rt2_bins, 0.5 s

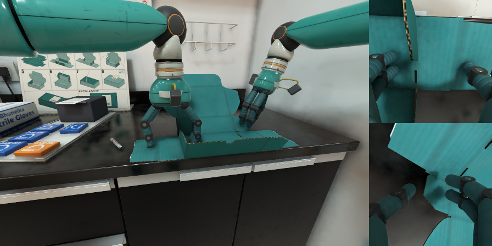R 618 -232 33, -2 28 -96, -69 69 22, 40, tips 0 -29 145, 12 28 146, -12 28 146. L 527 6 18, 0 -1 -100, -11 99 -1, 87, tips 0 53 146, 12 -51 147, -12 -52 147. Base. Head -3 20. Camera 200 -5 181, 94 -5 -34, -6 -100 0

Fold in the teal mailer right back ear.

0 112 152 128 128 128 107 175 128 128 128 128 128 128 128 128 128 128 128 128 128 128 128 73 128 128 128 128 127 127 128 128 127 128 128 128 128 128
